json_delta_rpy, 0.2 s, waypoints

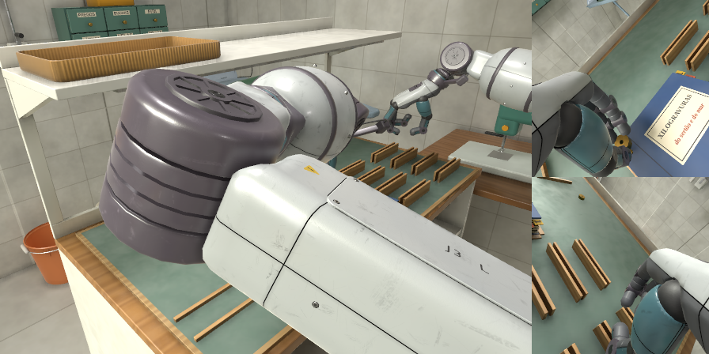R 928 -432 125, 0 0 -100, 75 66 0, 14, tips 24 34 133, 26 82 135, 9 54 93. L 827 7 106, 1 0 -100, -97 25 -1, 14, tips 20 -41 153, 33 -76 154, 8 -75 154. Base. Camera 236 527 519, 76 -49 -43, -55 -83 -2

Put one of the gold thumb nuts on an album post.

{"right": {"position": {"x": -0.2, "y": 0.1, "z": 0.2}, "grip": 0.12, "thumb": {"thumb_x": 0.3, "thumb_y": 0.2, "thumb_z": 0.3}, "index": {"index_x": -0.1, "index_y": -0.2, "index_z": 0.0}, "middle": {"middle_x": 0.0, "middle_y": 0.0, "middle_z": 0.1}}, "left": {"position": {"x": -5.9, "y": 2.4, "z": -4.0}, "grip": 0.00, "thumb": {"thumb_x": 1.1, "thumb_y": -9.3, "thumb_z": -2.4}, "index": {"index_x": -1.0, "index_y": 6.2, "index_z": -1.9}, "middle": {"middle_x": 0.3, "middle_y": 3.0, "middle_z": -1.3}}}
